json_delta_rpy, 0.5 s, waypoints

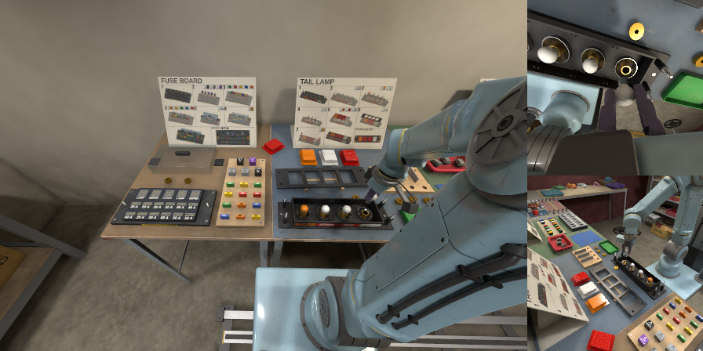R 335 -130 117, 0 0 -100, 48 -88 0, 24. Base. Camera 17 186 575, 66 1 -76, 2 -100 0

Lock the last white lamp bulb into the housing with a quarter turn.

{"arm": {"position": {"x": -5.9, "y": -10.4, "z": -28.1}, "rotation": {"roll": -0.1, "pitch": 0.0, "yaw": 5.4}, "grip": 0.20}, "base": {"forward": -0.1, "left": -0.2, "turn_left": 0.0}}
